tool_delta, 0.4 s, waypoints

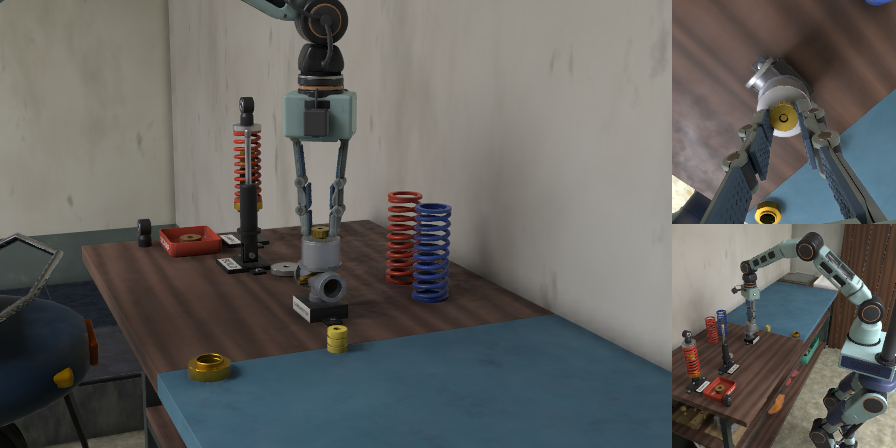R -19 299 1259, 0 100 1, 99 0 -14, 26. Base. Camera 441, 0 24 97, 100 -1 0

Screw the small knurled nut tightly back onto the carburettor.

R501500500500500502518
